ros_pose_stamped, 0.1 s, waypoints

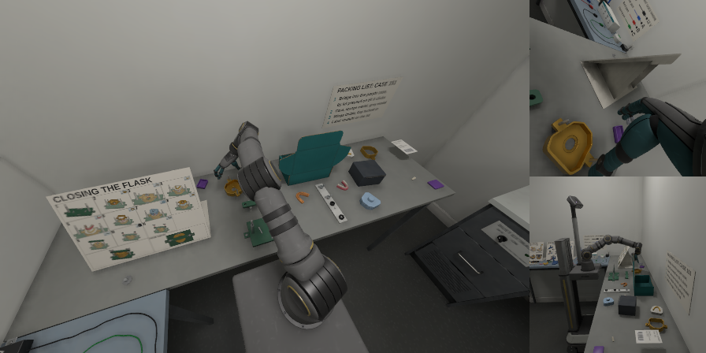R 580 114 127, 17 4 -99, -23 97 0, 81, tips 13 -10 103, 18 89 104, 3 90 105. Base. Camera 15 134 705, 63 -21 -74, -32 -95 0
pose: {position: {x: 0.5798, y: 0.1144, z: 0.1273}, orientation: {x: -0.114, y: 0.990, z: 0.009, w: 0.085}}
gripper: {position: 0.0806}
thumb: {thumb_x: 0.0126, thumb_y: -0.0104, thumb_z: 0.1033}
index: {index_x: 0.0178, index_y: 0.0890, index_z: 0.1043}
middle: {middle_x: 0.0034, middle_y: 0.0896, middle_z: 0.1053}
base: {forward: 0.0000, left: 0.0000, turn_left: 0.000}

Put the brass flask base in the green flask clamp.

pose: {position: {x: 0.5798, y: 0.1139, z: 0.1058}, orientation: {x: -0.109, y: 0.990, z: 0.010, w: 0.087}}
thumb: {thumb_x: 0.0126, thumb_y: -0.0103, thumb_z: 0.1033}
base: {forward: 0.0007, left: 0.0005, turn_left: 0.000}
